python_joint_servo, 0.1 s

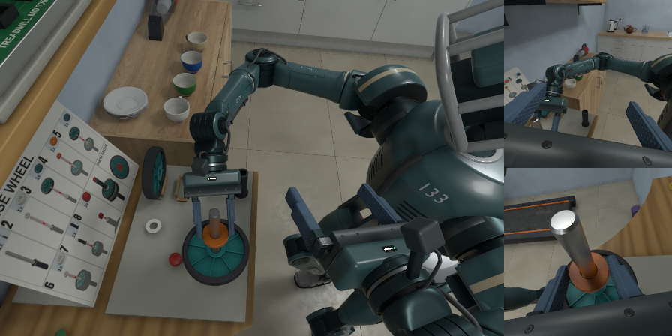R joints 83 41 -75 99 -69 55 -32, 491 -19 1036, 9 78 -62, 99 -12 0, 52. L joints 66 40 -17 122 -65 70 -19, 342 71 1266, 6 -97 -22, -97 -1 -23, 110. Torso joints 363. Base. Camera 527 253 1625, -20 -56 -80, -97 24 7
right.servo_j([1.443, 0.718, -1.316, 1.731, -1.199, 0.955, -0.562])
right.gripper.move(0.052)
left.servo_j([1.147, 0.695, -0.293, 2.126, -1.139, 1.229, -0.323])
left.gripper.move(0.110)
torso.move(0.363)
base.move(0.000, 0.000, 0.000)

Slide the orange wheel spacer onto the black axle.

right.servo_j([1.373, 0.725, -1.353, 1.738, -1.234, 0.891, -0.609])
right.gripper.move(0.043)
left.servo_j([1.142, 0.697, -0.291, 2.129, -1.139, 1.228, -0.325])
